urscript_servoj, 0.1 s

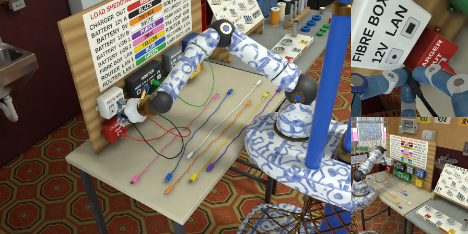R joints -9 54 61 96 67 -74 111, 594 367 181, 84 -2 -54, -54 -1 -84, 6, tips 0 -11 144, 11 6 146, -9 4 145. Torso joints 558. Base. Camera -273 1089 975, 52 -61 -60, -80 -60 -8
servoj([-0.1625, 0.9354, 1.0580, 1.6748, 1.1678, -1.2879, 1.9314])
rq_move(243)
set_thumb([0.000, -0.011, 0.144])
set_index([0.011, 0.006, 0.146])
set_middle([-0.009, 0.004, 0.145])
set_torso([0.558])
set_base([0.000, 0.000, 0.0000])

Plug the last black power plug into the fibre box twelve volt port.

servoj([-0.1562, 0.9371, 1.0454, 1.6587, 1.1496, -1.2603, 1.8915])
rq_move(248)
set_thumb([0.000, -0.001, 0.138])
set_index([-0.012, -0.005, 0.130])
set_middle([0.015, -0.003, 0.129])
